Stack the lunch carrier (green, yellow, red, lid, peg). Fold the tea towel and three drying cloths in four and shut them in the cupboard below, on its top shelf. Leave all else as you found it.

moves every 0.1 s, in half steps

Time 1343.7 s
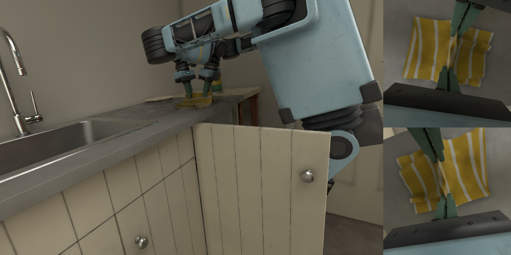C515 R496528503516598488439501421003e556475543 L513529489474594521561500579003e476476421

R500480500 L500480500
R500470500 L500470500
R500464500 L500464500
R500460500 L500460500e497472501
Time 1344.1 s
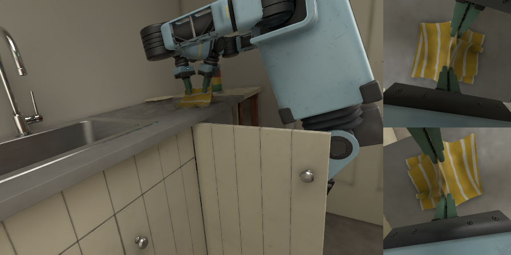C515 R496522503516598488439501421003e556472543 L513523489473594521561500579003e476473421

R498458499 L500460500e497470501
R498458499 L500458500
R500460500 L501460498
R500458500 L500458500
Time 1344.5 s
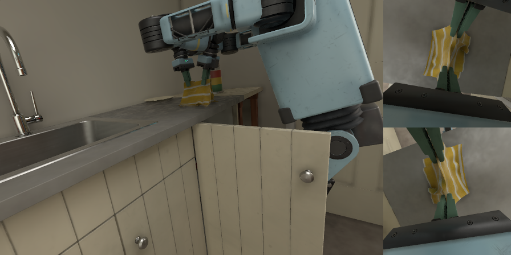C515 R495513503516598488439501421003e555468543 L513514489473594521561500579003e475467421

R500458500e500472500 L500460500
R500460500 L500460500
R502460501500504500500 L501462498500504500500
R505466498500506500500 L502466496500508500500
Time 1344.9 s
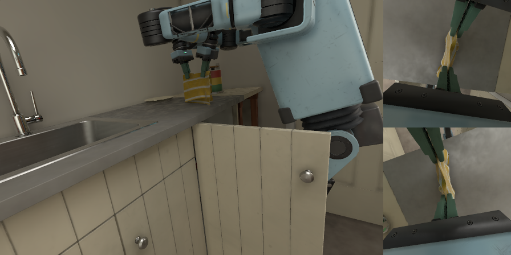C515 R496504503516598488438501421003e555462543 L513506489474594521562500578003e475463421

R512474497501514498500e507474509 L501474492501514498500
R519482495502522496500e513470514 L504482486502520496500
R525488493502526496500e516480518 L507488483502524496500
R527490492502528496500 L510490482502528496500
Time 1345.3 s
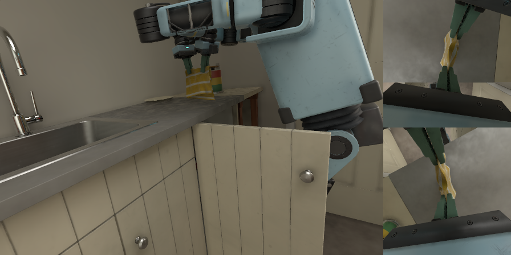C515 R500499502516598487428503431003e558457546 L514501487479594526572497569003e474461417

R527494492502530496500 L508496482502530496500
R527490492502530496500 L508494482502532496500
R528490490502530494500 L508492482502530496500
R530492491502530494500 L508492482502530496500
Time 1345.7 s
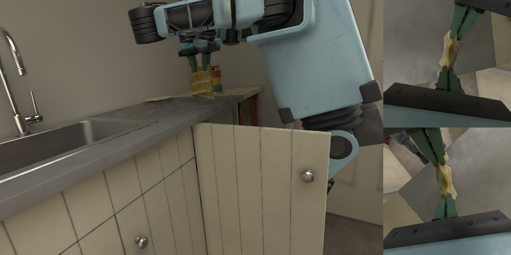C515 R505498501515598485416505447003e561457550 L516500483487594530585495553003e472462410

R527492492502530496500 L508492482502530496500
R527492492502530496500 L508492482502530496500
R527492492502530496500e517486516 L510492481502530496500
R527492492502530496500 L509492480502530496500e494500467
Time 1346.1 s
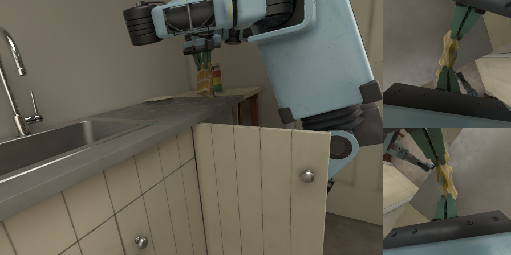C515 R512496499514598483405509470003e565455554 L518497478498594534595492530003e470464403

R531490489502530494500 L510492481502530496500
R531494487502530494500 L510494481502532494500
R535498484501532494500 L513500479501532494500
R539500480499532493500 L517500481499532493500
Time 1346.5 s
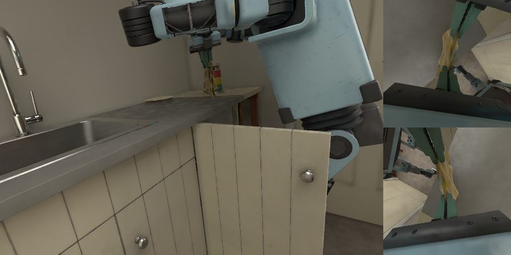C515 R519495496513597481401512493003e568454557 L520496474509593534599488506003e470465396

R541500476499532491500 L519502482499532493500
R541502474498532490500 L519504480497532492500
R542502472498532490500 L520504478498532490500
R544504473498534490500 L519504480498532490500
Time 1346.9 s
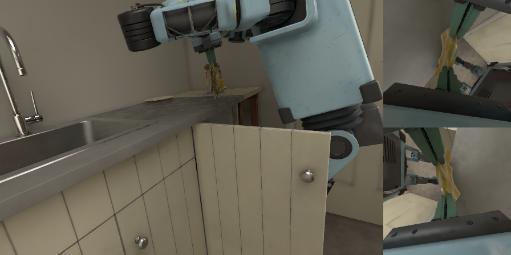C515 R528495490514596477403519517003e571454559 L525497470523593529597481482003e469469393

R544504473498534490500 L519504480497534492500
R542504472497532492500 L519504480497534492500
R542502472497532492500 L519504480497532492500
R542502472498532490500 L518504479497532492500
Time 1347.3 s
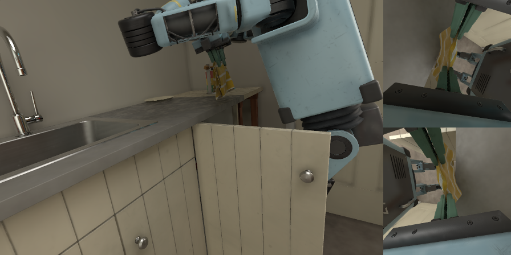C515 R537496484513595471412525540003e575454562 L529498465535591520588475460003e470472393

R539502475498530490500 L517504481499530493500
R533502479499526493500 L516504483499526493500
R523502486500518496500 L510502487498518495500
R514500493499510497500 L505500493499510497500
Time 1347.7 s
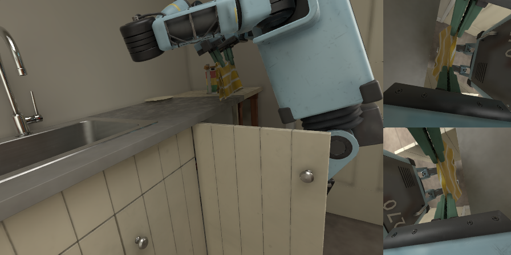C515 R544496480513594468421529555003e577453563 L532498462542590512578471445003e470475393

R505500498499504497500 L501500498500504500500
hold
hold
hold
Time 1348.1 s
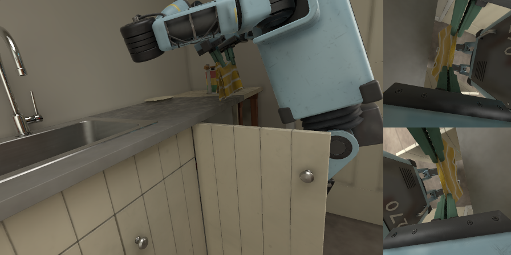C515 R545496479513594467424530557003e577453563 L532498462543590511576470443003e470475394

hold
hold
hold
hold
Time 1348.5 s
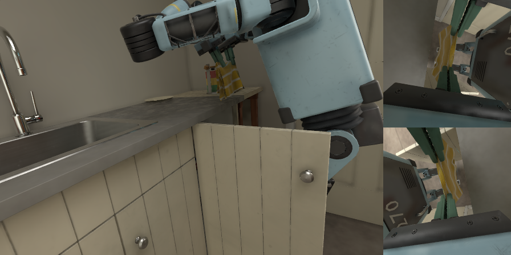C515 R545496479513594467423530557003e577454563 L532498462543590511576470443003e470475394

hold
hold
hold
hold
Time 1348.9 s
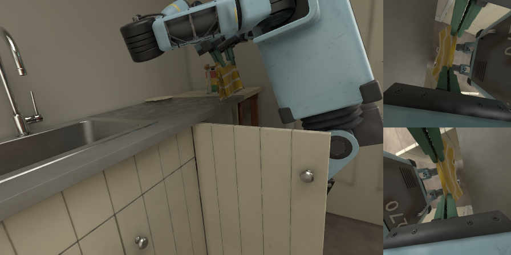C515 R545496479513594467423530557003e577453563 L532498462543590511576470443003e470475394

hold
hold
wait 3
R500504500 L501504498
R500510500 L501512498
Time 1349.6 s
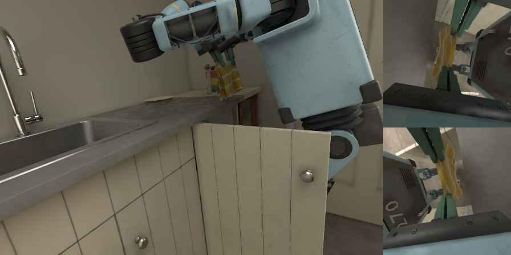C515 R545497479513594467423530557003e577454563 L532499461543590511576470443003e470475393

R502524501499500497500 L501524498499500497500
R503536499 L500536500497500497500e501516492
R503544499497502497500 L500546500497502497500
R503548499497502497500 L501550498497502497500
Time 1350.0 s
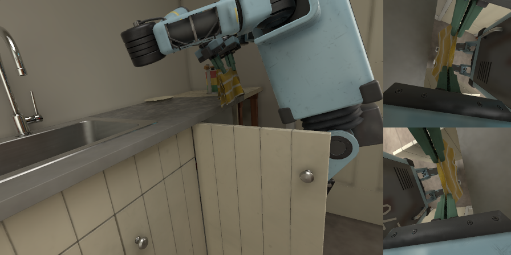C515 R546504479514593466424532557003e577459564 L533506461545589510576468443003e471479392

R503552499497500497500 L503550499497500497500
R503552499497500497500 L500550500497500497500
R499548502497500497500 L497548501497500497500
R496544505497500497500 L497544503497500497500
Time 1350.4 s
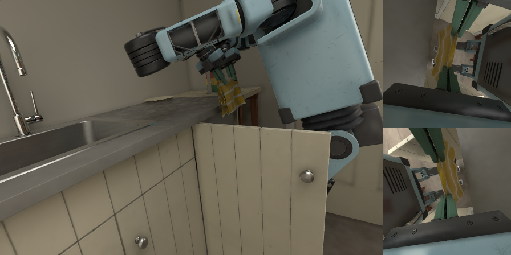C515 R546515479517592464425536556003e577466564 L533517461548588508575464444003e472485390

R490536509498500495500 L490536509497500497500
R484528513498500495500 L483528514495500496500
R478522517496500494500e502510501 L478522517495500496500
R476520520495500496500 L477518518496500494500
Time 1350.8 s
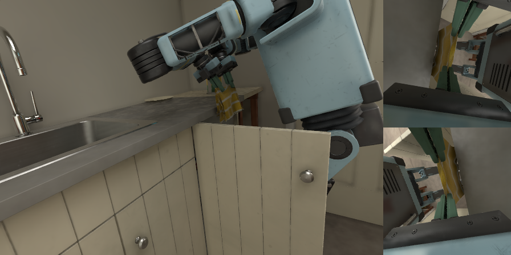C515 R542522482521590462427540555003e578471564 L530524464550586505573460445003e473489391

R476518520495500496500 L476518520496500494500
R476518520496500494500 L476518520496500494500
R476516520498500495500 L476516520495500496500
R477516518498502495500 L475516518497500497500
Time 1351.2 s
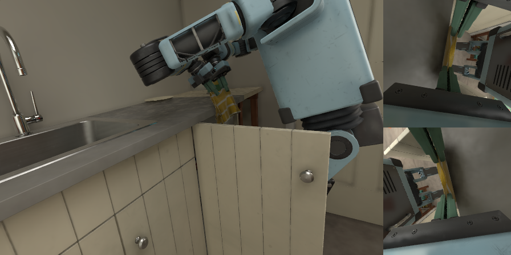C515 R537526486524588459428545553003e577474564 L524527468554584502572455446003e474491393

R477516518497502497500 L477514518497500497500
R479512519497500497500 L480512517497500497500
R480510517 L480510517497500497500
R480510516499500497500 L480508516
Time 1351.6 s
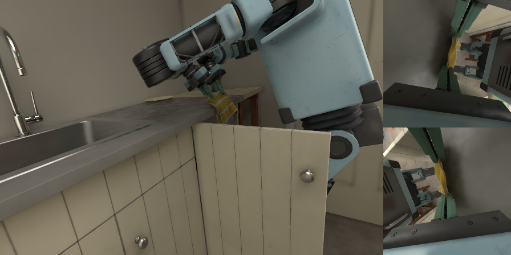C515 R533528490526586457430548553003e577476563 L520530472556583501570453447003e475492396

R480510516499500497500 L480508516499500497500
R480508516499500497500 L480508516499500497500
R480508516499500497500 L480508516
R480508516 L480508516498500499500e498494514
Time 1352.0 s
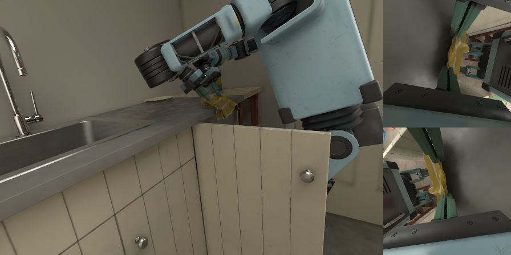C515 R528530493528585456431550552003e575477561 L515532476558581500569451448003e475493399

R482508516498500499500e493498497 L480506516
R482506516 L481506514
R480504516 L483504514
R483506514 L483504514
